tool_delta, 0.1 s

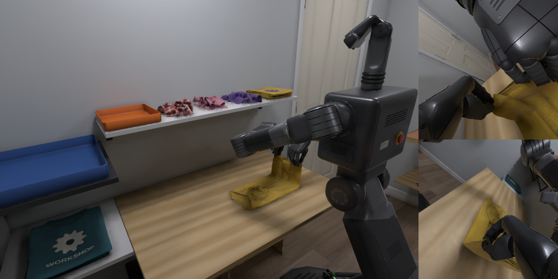R 449 577 1115, -1 100 2, -88 0 -48, 0, tips 16 42 123, 21 57 125, 4 57 125, -13 53 122, -28 54 109. L 371 577 1244, -7 98 18, -81 5 -59, 0, tips 14 -39 125, 20 -53 126, 4 -51 126, -13 -47 121, -28 -49 109. Base. Camera 1493, -2 35 94, 100 5 0

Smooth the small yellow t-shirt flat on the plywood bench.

R503530484500499500500t500511496i500492498m500497499r500500500l500500500 L495529483502496499500t503480492i500513495m501506497r500500500l500500500 B500500500
